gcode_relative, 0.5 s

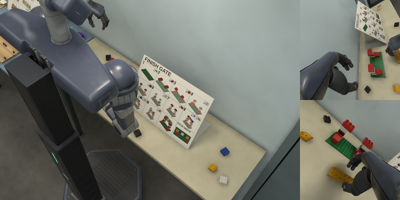R 255 143 58, 0 0 -100, 100 4 0, 43, tips 15 18 124, 24 76 125, 6 75 125, -10 40 66, -22 39 60. L 406 320 311, 0 0 -100, -50 87 0, 42, tips 15 -18 125, 24 -75 125, 6 -75 125, -10 -41 66, -21 -39 59. Base. Camera -324 -727 1328, 44 41 -80, 68 -73 -1

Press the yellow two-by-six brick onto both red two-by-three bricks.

T1 G91 G1 X-1.2 Y1.4 Z-36.3 A0.3 B-0.3 C-0.5 S34.5
T1 M100 (thumb) -0.4 5.6 0.0
T1 M100 (index) 0.1 -3.5 0.0
T1 M100 (middle) 0.0 -4.1 0.0
T2 G91 G1 X0.0 Y0.0 Z0.0 A0.0 B0.0 C0.0 S42.2
